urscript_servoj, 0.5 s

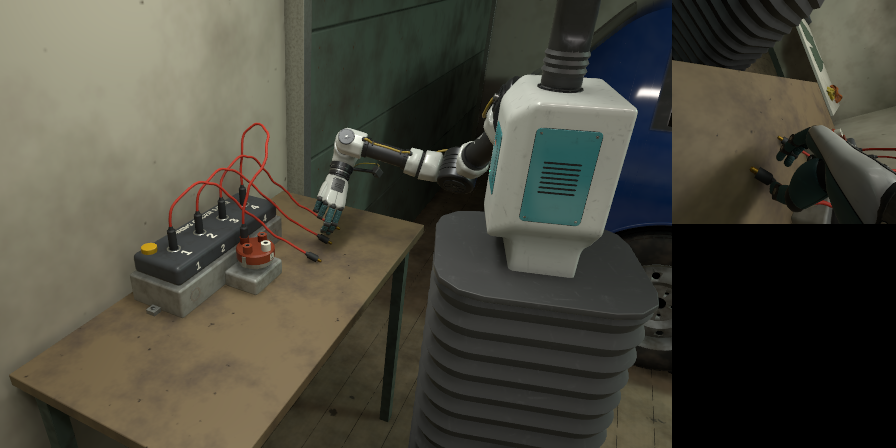R joints 16 42 85 82 -92 -106, 443 -378 881, 33 7 -94, -18 98 0, 29, tips 15 25 124, 24 69 126, 6 69 125, -10 40 66, -21 39 60. Torso joints 409. Base. Camera 182 881 1567, 16 -87 -47, -98 -20 3
servoj([0.2721, 0.7352, 1.4884, 1.4292, -1.6058, -1.8424])
rq_move(178)
set_thumb([0.015, 0.025, 0.124])
set_index([0.024, 0.069, 0.126])
set_middle([0.006, 0.069, 0.125])
set_ring([-0.010, 0.040, 0.066])
set_little([-0.021, 0.039, 0.060])
set_torso([0.409])
set_base([0.000, 0.000, 0.0000])

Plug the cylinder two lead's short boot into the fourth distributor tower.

servoj([0.2827, 0.7157, 1.4580, 1.4086, -1.6071, -1.8645])
set_thumb([0.015, 0.024, 0.125])
set_little([-0.021, 0.039, 0.059])
